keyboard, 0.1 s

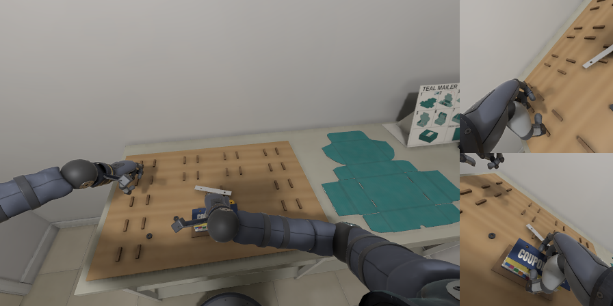R -65 607 273, -10 99 3, -14 -4 99, 27, tips 17 18 107, 16 76 108, 6 43 70, -10 41 62, -22 40 56. L -333 565 371, 0 100 0, -19 0 -98, 17, tips 17 -24 106, 17 -70 107, 6 -43 74, -10 -40 66, -22 -39 59. Base. Camera 1551, 0 73 68, 100 0 0

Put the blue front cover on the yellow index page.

R> f1 x3
